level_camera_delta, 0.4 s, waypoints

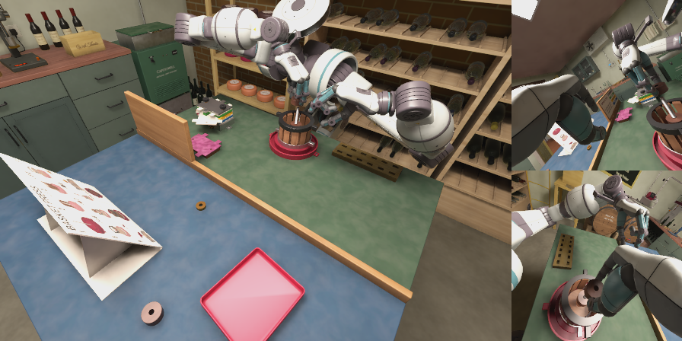R 167 440 906, 11 99 7, 46 2 -89, 24, tips 22 26 153, 23 86 155, 9 56 79. L 209 397 699, -62 76 19, 73 65 -23, 23, tips 22 -28 153, 23 -88 155, 8 -55 93. Base. Camera 660, 1 67 74, 100 -1 0

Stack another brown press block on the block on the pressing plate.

R500500501500500500485t501514497i502487497m500500500 L499500501500500500501t500500500i500500500m500500500 B496524496
